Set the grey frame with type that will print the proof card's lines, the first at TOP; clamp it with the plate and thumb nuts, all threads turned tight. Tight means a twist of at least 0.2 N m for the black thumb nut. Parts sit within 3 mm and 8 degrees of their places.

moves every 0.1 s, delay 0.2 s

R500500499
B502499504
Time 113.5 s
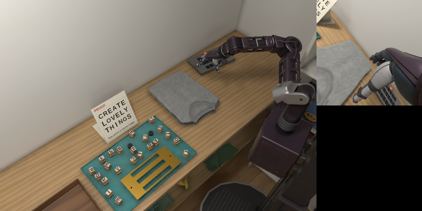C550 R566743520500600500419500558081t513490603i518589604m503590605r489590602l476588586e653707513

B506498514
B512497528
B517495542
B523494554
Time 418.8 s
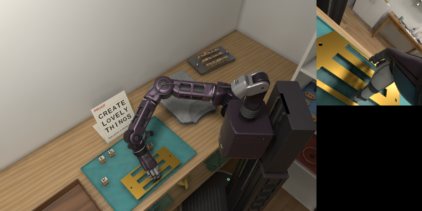C550 R494799407504600503567500426081t513490603i517586605m503589605r489587603l477584588e508731473

R502504500501499500500t500511503i500498501m500497500e499507503
R503507500t500504501i500499500m500495500l500498501e500509502
R503509499501500501500t500504501m500500501
R502509499t500506501i500498500m500499500
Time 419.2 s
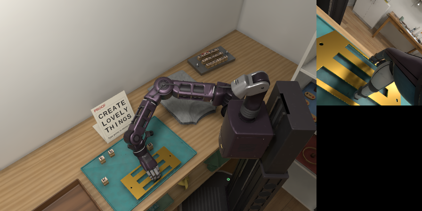C550 R494800408504600504568500426077t513496605i517585606m503588605r489585602l477584587e508733473

R502508500t500498500i501500500m500498500
R501506500t500496499
Ri500501500l500499501
hold
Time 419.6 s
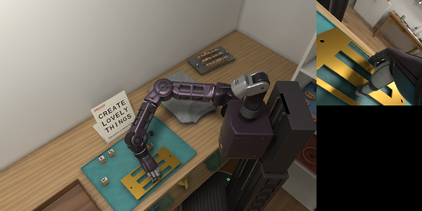C550 R495803408503600504567501426074t512498605i518584606m503585605r489585602l476585587e508735473

hold
Rt500505500i500496500m500496500r500496500l500498501
R501500498l500496502
Rt500505500m500495500r500496500
Rt500504500i500497500m500495500r500496500l501497501
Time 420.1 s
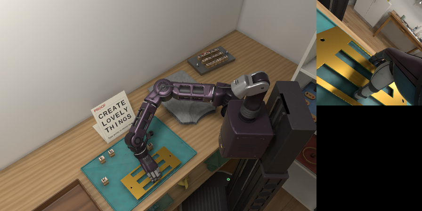C550 R494804408503600504567501426075t512495605i518583606m503583605r489584602l476584588e508736473

Rt500499500i500497500m500495500r500496500l501496502
Rt500499500i500497500m500495500r500496500
Ri500497500m500501500r500496500l500492502
Ri500497500m500501500r500495500l500492501
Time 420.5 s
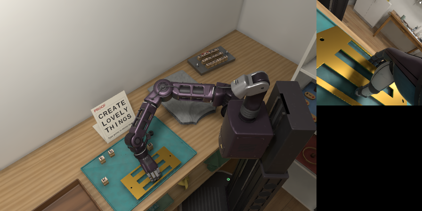C550 R494804408503600504567501426066t513499604i518578606m503578605r490579602l477579590e508736473

Ri500497500
Rt500504501i500501500m500499500r500501500l500502500
R500497500t500510501i500499500m500497500r500500499
R501494500t500515501i500496500m500496500r500499500
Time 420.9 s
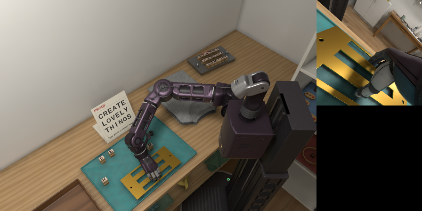C550 R495804407503600504567501426067t513497604i518576606m503578605r489575602l477570592e508736473

R501489499
R501483499t500511500i500494500m500496499r500497500
R501478499
R501476499i500493501
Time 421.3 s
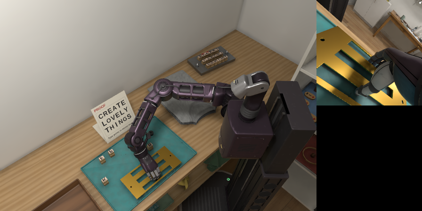C550 R494802408503600504567501426064t513501605i518577605m503577606r489577602l477574592e508735473

R501482499i500494501m500496500
hold
hold
hold
